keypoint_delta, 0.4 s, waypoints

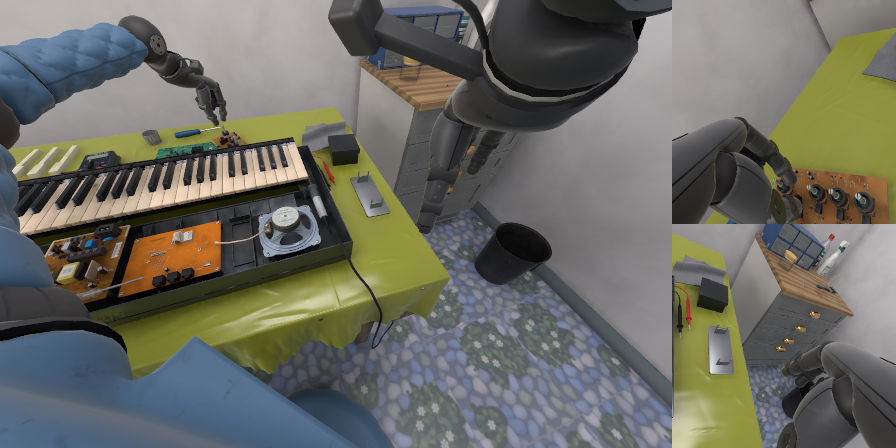R 119 171 203, 0 100 0, 45 0 89, 96, tips 17 -13 122, 29 106 124, 6 107 125, -18 107 121. L -342 295 651, 0 100 0, -14 0 -99, 3, tips 17 -33 124, 25 -60 125, 6 -44 75, -13 -40 67. Camera 394, 0 76 65, 100 0 0

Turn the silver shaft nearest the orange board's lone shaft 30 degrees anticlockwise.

R500500500501501501501501501 L508534520500501500500501500t500500500i500499500m500500500r500500501
